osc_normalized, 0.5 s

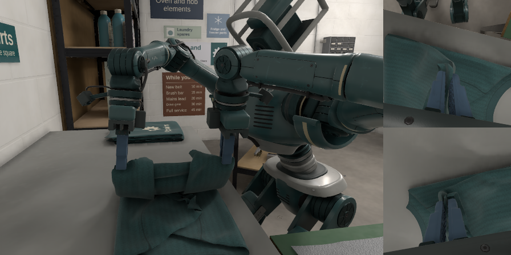R 537 105 945, 14 14 -98, -25 -95 -17, 6. L 319 169 947, -6 -18 -98, 26 95 -19, 8. Base. Camera 618 638 1153, -40 -88 -24, -91 42 0

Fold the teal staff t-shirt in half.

[0.060, 0.286, -0.331, 0.065, -0.055, -0.009, 0.93, 0.066, 0.291, -0.331, -0.064, 0.014, 0.001, 0.89, 0.000, 0.000, 0.000]
